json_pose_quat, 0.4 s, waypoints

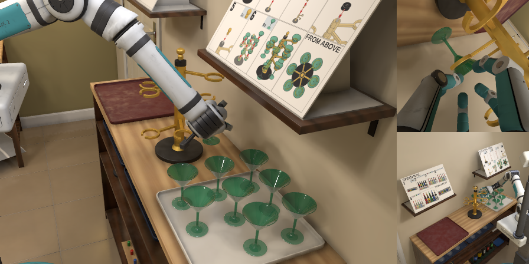R 707 -42 1057, 29 86 -42, 18 38 91, 30, tips 0 -12 146, 35 -11 146, 17 23 146, -17 23 147, -35 -11 147. Base. Camera 417 -1045 1587, 21 85 -49, 97 -23 4
{"arm": {"position": [0.707, -0.042, 1.057], "rotation": [0.076, 0.157, 0.829, 0.532], "gripper": 0.030, "thumb": [0.000, -0.012, 0.146], "index": [0.035, -0.011, 0.146], "middle": [0.017, 0.023, 0.146], "ring": [-0.017, 0.023, 0.147], "little": [-0.035, -0.011, 0.147]}, "base": [0.000, 0.000, 0.000]}

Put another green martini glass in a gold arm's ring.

{"arm": {"position": [0.704, -0.054, 1.063], "rotation": [0.077, 0.155, 0.826, 0.536], "index": [0.035, -0.012, 0.146], "ring": [-0.017, 0.023, 0.146], "little": [-0.035, -0.012, 0.147]}}
